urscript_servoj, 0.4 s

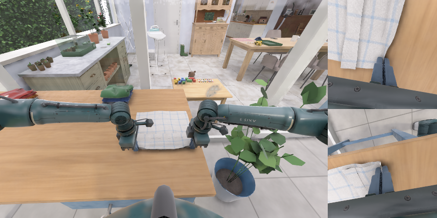R joints 81 40 -97 107 -101 75 -24, 430 -127 836, 4 9 -100, -100 -5 -4, 2. L joints 89 39 -107 110 83 -68 -16, 419 124 835, 4 -9 -100, -100 -3 -4, 2. Torso joints 363. Base. Head 0 39. Camera 115 0 1302, 78 0 -63, 0 -100 0
servoj([1.4119, 0.6999, -1.6843, 1.8757, -1.7560, 1.3071, -0.4223]) # right
rq_move(249) # right
servoj([1.5615, 0.6792, -1.8740, 1.9177, 1.4436, -1.1889, -0.2861]) # left
rq_move(249) # left
set_torso([0.363])
set_base([0.000, 0.000, 0.0000])
set_head([0.0009, 0.6828])

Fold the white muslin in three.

servoj([1.4274, 0.7467, -1.6509, 1.9213, -1.7174, 1.3032, -0.4196]) # right
servoj([1.5797, 0.7367, -1.8418, 1.9653, 1.4790, -1.1811, -0.3070]) # left
set_head([0.0009, 0.6844])
